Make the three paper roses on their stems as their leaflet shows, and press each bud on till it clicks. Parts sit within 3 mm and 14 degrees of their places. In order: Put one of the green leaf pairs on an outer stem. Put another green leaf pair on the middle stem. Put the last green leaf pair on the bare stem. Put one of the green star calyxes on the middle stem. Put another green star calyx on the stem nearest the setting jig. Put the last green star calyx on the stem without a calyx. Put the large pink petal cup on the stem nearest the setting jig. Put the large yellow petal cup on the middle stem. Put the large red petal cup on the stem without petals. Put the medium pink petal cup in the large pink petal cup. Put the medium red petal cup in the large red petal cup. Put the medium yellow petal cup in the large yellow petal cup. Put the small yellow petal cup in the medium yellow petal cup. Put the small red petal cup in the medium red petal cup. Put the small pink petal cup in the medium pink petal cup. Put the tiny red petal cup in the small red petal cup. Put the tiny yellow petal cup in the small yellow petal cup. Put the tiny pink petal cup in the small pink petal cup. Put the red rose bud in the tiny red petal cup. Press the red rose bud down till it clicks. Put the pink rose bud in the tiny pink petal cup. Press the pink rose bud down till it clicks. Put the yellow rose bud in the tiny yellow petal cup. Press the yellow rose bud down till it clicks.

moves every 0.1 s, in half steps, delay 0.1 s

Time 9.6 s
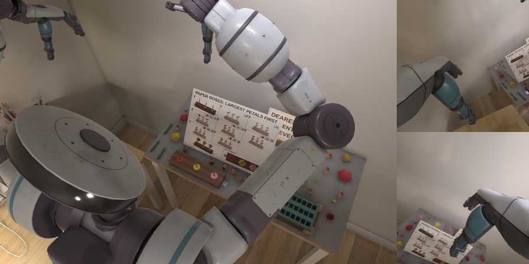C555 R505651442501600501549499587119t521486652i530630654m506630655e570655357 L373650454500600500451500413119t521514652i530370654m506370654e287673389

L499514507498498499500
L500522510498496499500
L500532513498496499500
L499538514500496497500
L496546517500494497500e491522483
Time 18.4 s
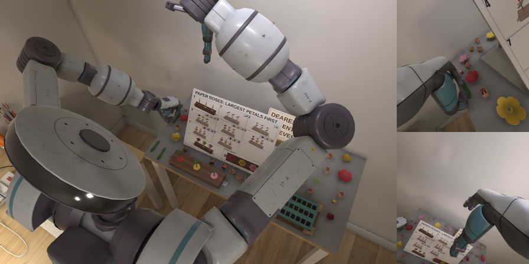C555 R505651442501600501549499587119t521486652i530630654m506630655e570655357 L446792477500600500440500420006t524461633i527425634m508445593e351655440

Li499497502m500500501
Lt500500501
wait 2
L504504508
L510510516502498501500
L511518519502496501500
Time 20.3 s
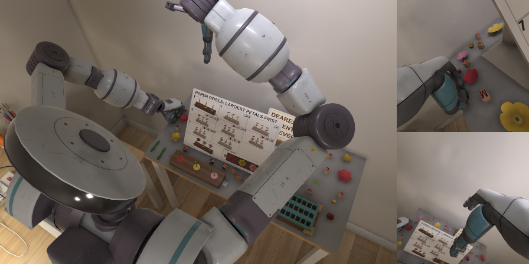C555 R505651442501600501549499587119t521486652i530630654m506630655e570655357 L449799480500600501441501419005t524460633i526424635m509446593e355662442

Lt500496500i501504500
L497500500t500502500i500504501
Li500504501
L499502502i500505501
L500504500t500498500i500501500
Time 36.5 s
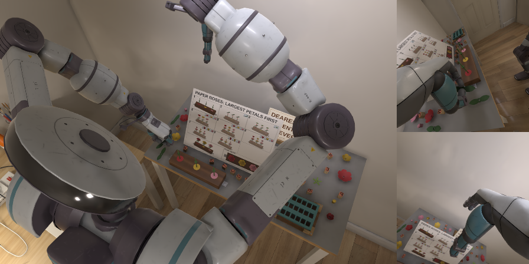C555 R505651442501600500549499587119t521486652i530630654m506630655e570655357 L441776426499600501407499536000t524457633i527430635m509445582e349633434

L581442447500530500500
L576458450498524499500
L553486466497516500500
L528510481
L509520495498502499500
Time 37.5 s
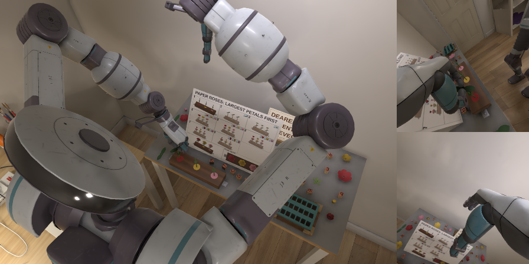C555 R505651442501600501549499587119t521486652i530630654m506630655e570655357 L459769414499600500417499555000t524457633i527430635m509445582e372624437

hold
hold
hold
L498500499
hold
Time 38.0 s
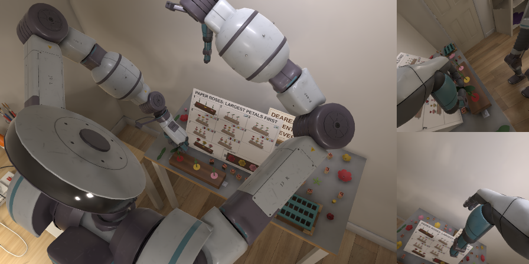C555 R505651442501600501549499587119t521486652i530630654m506630655e570655357 L459769414499600500417499555000t524457633i527430635m509445582e372624437

hold
L499504502
L497508500
L497510500
L499510502
L500508500
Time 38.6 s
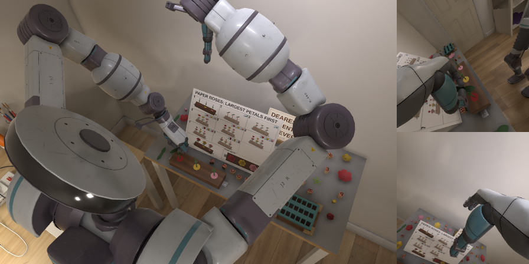C555 R505651442501600501549499587119t521486652i530630654m506630655e570655357 L458770414499600500417499555000t524457633i527430635m509445582e372625437

L500506500
hold
hold
hold
L500510500
L500522500
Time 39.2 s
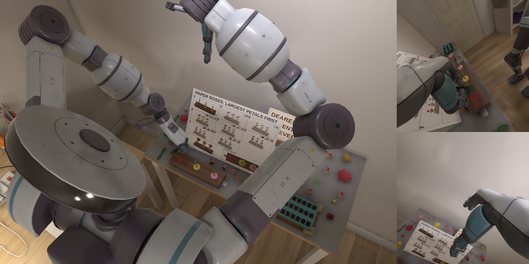C555 R505651442501600501549499587119t521486652i530630654m506630655e570655357 L458771414499600500417499555000t524457633i527430635m509445582e372626437

L500530500
L500528500
L500524500
L500516500
L500508500
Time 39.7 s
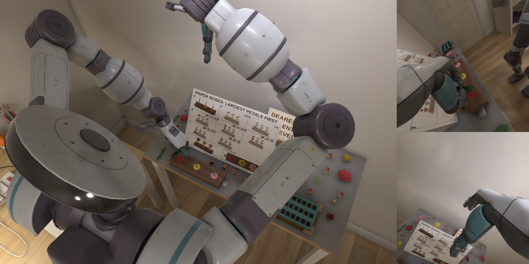C555 R505651442501600501549499587119t521486652i530630654m506630655e570655357 L458778414499600500417499555000t524457633i527430635m509445582e374631440

hold
hold
Lt501497499i500503499
Lt500499500i500501500
Lt500501500i500499500
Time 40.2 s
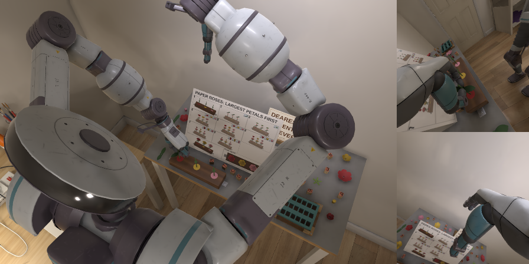C555 R505651442501600501549499587119t521486652i530630654m506630655e570655357 L458779414499600500417499555000t524457634i527430636m509445582e374633440

hold
Lt500502500i500498500
Li500498500m500500501
Lt500505500i499494500m500500505
Lt500508500i499491500m500500507
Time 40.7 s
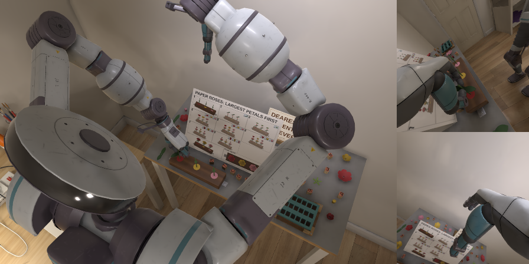C555 R505651442501600501549499587119t521486652i530630654m506630655e570655357 L458779414499600500417499555002t524458634i527427636m509445582e374633440

Li498492500m500500508
Lt500504500i499495500m500500506
hold
Lm500500502
hold
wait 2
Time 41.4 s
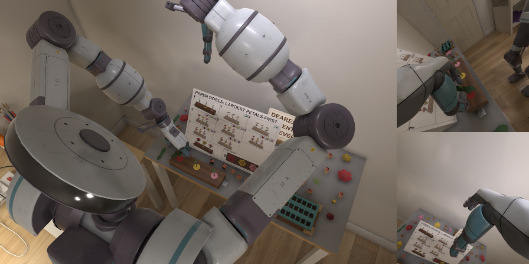C555 R505651442501600501549499587119t521486652i530630654m506630655e570655357 L458779414499600500417499555014t524466633i526418636m509446592e374632440

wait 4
L500492500
L497480500
L488464506500494500500e471470485
L472456513500486500500e449464477
L443460526500476500500
L420474536500468500500
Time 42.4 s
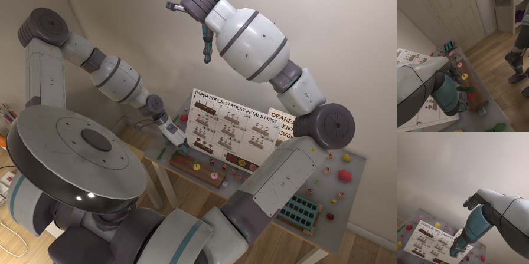C555 R506651442500600500549499587119t521486652i530630654m506630655e570655357 L456772416499600500414499552014t524466633i526418636m509446592e368627437

L412498540500464500500
L422520537500462500500
L438548530500462500500
L454572522500464503500
L472582513500470503500
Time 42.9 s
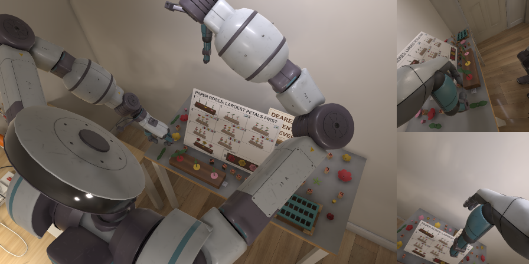C555 R505651442501600501549499587119t521486652i530630654m506630655e570655357 L437773424500600500403500522014t524466634i526418636m509446592e344629430

L487576507502476501500
L495556503503484500500
L497538500
L500522500501498498500
L501514498
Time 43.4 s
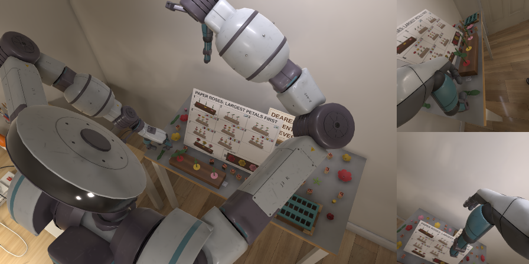C555 R505651442501600501549499587119t521486652i530630654m506630655e570655357 L433790427499600500400499504014t524466634i526418636m509446592e339645433

hold
hold
hold
hold
hold
L499514502t500499499i500501499
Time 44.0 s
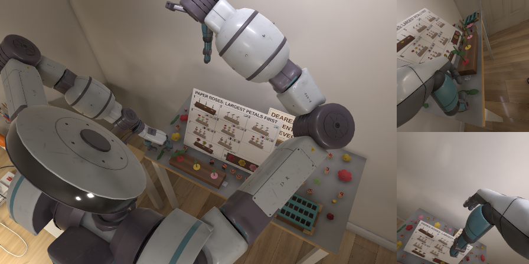C555 R505651442501600501549499587119t521486652i530630654m506630655e570655357 L433792426500600500400500504014t524466634i526418636m509446592e338647433

L499528502t501497499i501503499m500500498
L499538502t500499500i500501500m500500501
L500536500t500498500i500502500m500500499
L500528500t500498499i500502499m500500496
L500518500t500497499m500501496
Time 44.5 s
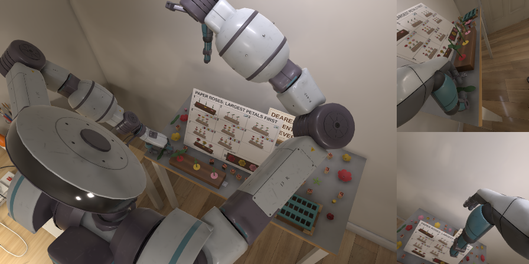C555 R505651442501600501549499587119t521486652i530630654m506630655e570655357 L433799426499600500400499504011t524464633i526420635m509446592e338653434

Lt500501500i500500501m500500502
Li500498501
L500500500t500502501
hold
hold
Lt500497500i500502501
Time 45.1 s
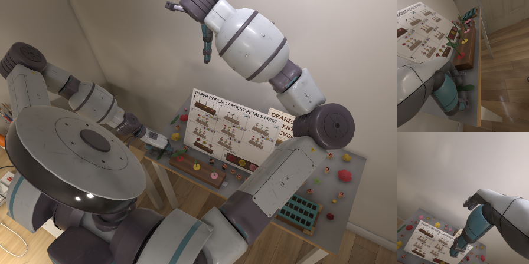C555 R505651442501600501549499587119t521486652i530630654m506630655e570655357 L433800426500600500400500504011t524464633i526420635m509446593e338656435

Lt500494500i500504501
hold
Li500505500
Lt500498500i500505500
Lt500498500i501505500
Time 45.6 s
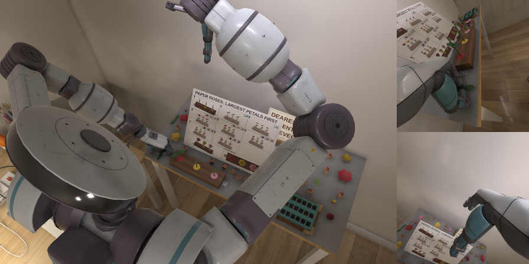C555 R505651442501600501549499587119t521486652i530630654m506630655e570655357 L433800426500600500400500504002t524458633i527426635m509446593e338656435

Lt500497500i501504501
Lt500497500i500504501
Lt500500499i499500500
Lt500498498i500502498m500500498
Lt501498498m500501496
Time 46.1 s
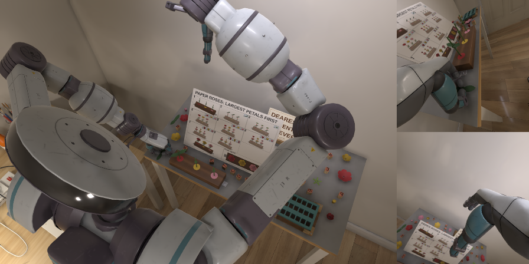C555 R505651441501600501549499587119t521486652i530630654m506630655e570655357 L433800426500600500400500504000t524457633i527430635m509446593e338656435

Lt501496499i501503499
Lm500500496
Lm500500496
Lt500497499m500500496
Rm500499500 Lm500500496
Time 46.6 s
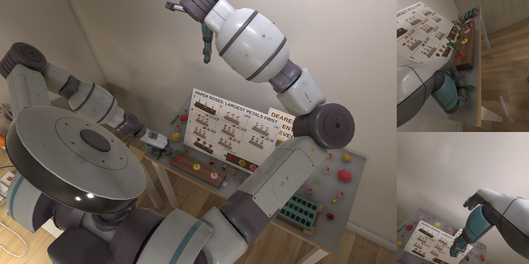C555 R505651442501600501549499587119t521486652i530630654m506630655e570655357 L433800426500600500400500504000t524456633i528429635m509446586e338656435

Ri497500500m500482500
Ri494500500m500450485 Lm500499497
Ri493500499m502433457
Ri495500499m503447443
Rm503475456
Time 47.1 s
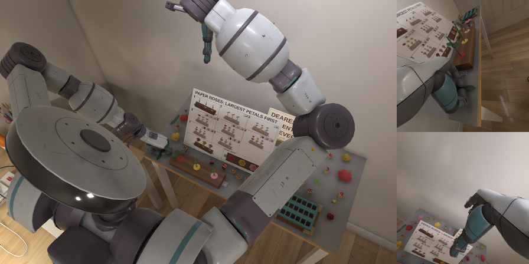C555 R505651442501600501549499587092t521486652i523629653m507568626e570655357 L433800426500600500400500504000t524457633i528429635m509445582e338656435

hold
Rm500499493
Rm500500498
Rt500501500i499495502
Rt500504501
Rt500505501
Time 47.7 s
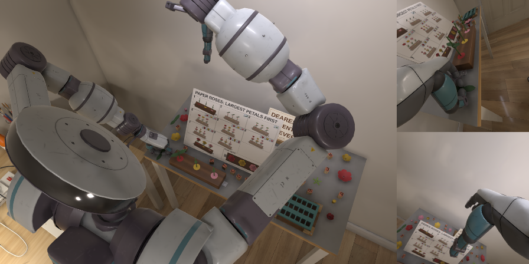C555 R505651442501600501549499587085t521487652i522629653m509555593e570655357 L433800426500600500400500504000t524457633i528429635m509445582e338656435

hold
hold
hold
Rt500504500i500497500 L500494500
Rt500507500i500494500 L500484500
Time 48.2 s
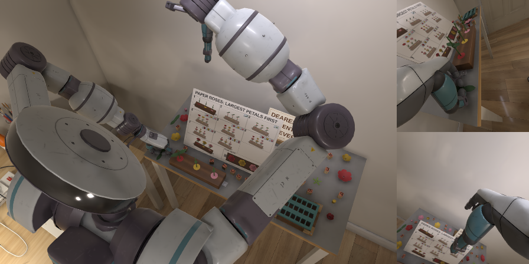C555 R505651442501600501549499587077t522492653i521624654m509555593e570655357 L433800426500600500400500504000t524456633i528429635m509445582e338656435

Rt500510500i500491500 L501468498500502500500
Rt500510500i500491500 L502452497500504500500
Rt500511500i500490500 L508424496500510500500
Rt500510500i500490500 L515402494500518500500
Rt500510495i500489493 L528392487500524503500
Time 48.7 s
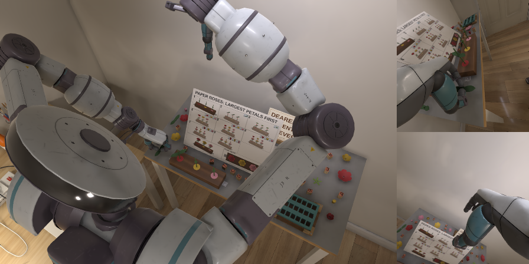C555 R505651442501600500549499587055t522507653i521609655m509555593e570655357 L433787426500600500400500509000t524456633i528429635m509445581e338646433

Rt501511488i501489488 L540400478500526503500
Rt502510492i501493495 L557416471499526502500
Rt501512502i501490502m500500497 L570436467499526502500
Rt500499500i500500497m500499500 L585460458499528502500
Rt500503492i500499498 L590478454499528502500
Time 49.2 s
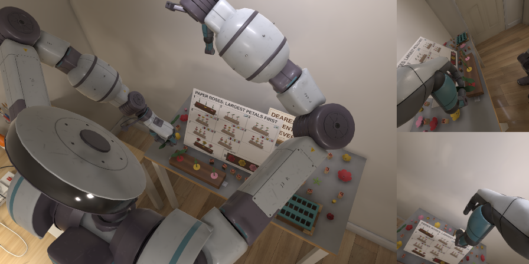C555 R505651441501600500549499587030t523524648i522593649m509555592e570655357 L447766419499600501405499531000t524456633i528429635m509445581e353622431

Rt501512488i500498506m500500498 L578494460497522500500
Rt499496498i499509506m500501500 L561500469498516499500
Rt500495501i501500495 L548504475500512497500t501497499i500504498m500499499
Rt500502501i502490493m500500499 L544504477501512498500e540520514
Rt501518496i503476492m500500496 L547504476500512500500e527528517
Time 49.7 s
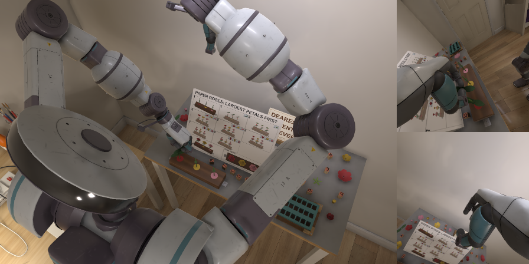C555 R505651442501600500549499587032t523522641i523596647m509555592e570655357 L464765410499600501412499547000t524457633i527430635m509445581e375619435

Rt500497498i499505498m500500501 L550506476498510499500e515538520
Rt500492501i499510500 L548510475498508499500e510550523
Rt500498501i499503500m500500501 L546508478500508500500e508548522
Rt500495500i500504498m500500501e498496499 L538508484501506498500e507542516
Rt500501498i500499499m500500499 L521522486e507546516
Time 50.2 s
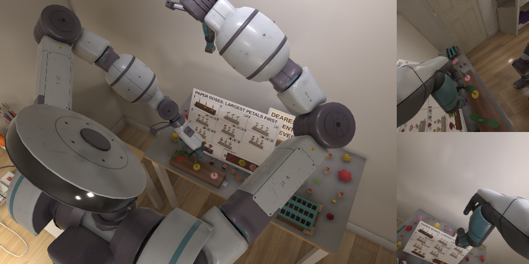C555 R505650442501600501549499587025t523527640i523590644m509555592e570654357 L477766404499600501416498554000t524457633i527430635m509444581e381628439

Rt501506497i501495498m500500497 L511512496500502497500
Rt500498499i500502500m500500501 L502512497
Rt500494501i500505498
Rt499492501
Ri500503498
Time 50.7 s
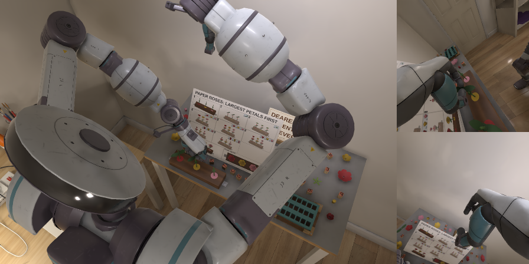C555 R505651442501600501549499587031t524523639i523594642m509554593e570655357 L479769403499600501417499555000t524457633i527430635m509444581e382634442

hold
hold
L498504499500504500500
L498508499500508500500
L498510499
L500508500
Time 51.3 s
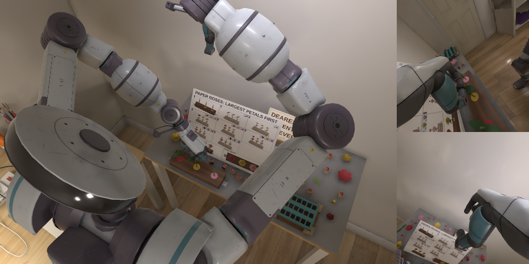C555 R505651442501600501549499587034t523521638i524596640m509554593e570655357 L478770403499600501418499558000t524457633i527430635m509444581e381636442

L501506498
L501506498
hold
hold
hold
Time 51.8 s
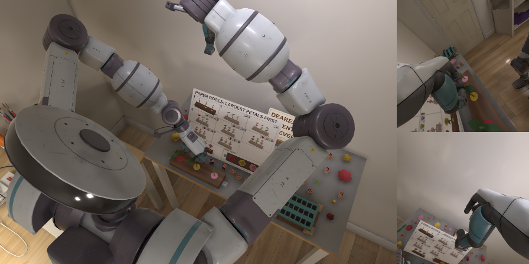C555 R505651442501600501549499587034t523521638i524596640m509554593e570655357 L478772402499600500419499558000t524457633i527430635m509444581e382638443

L500510500
L500520500
L500530500
L499530502
L499526502
L500518500e502520504
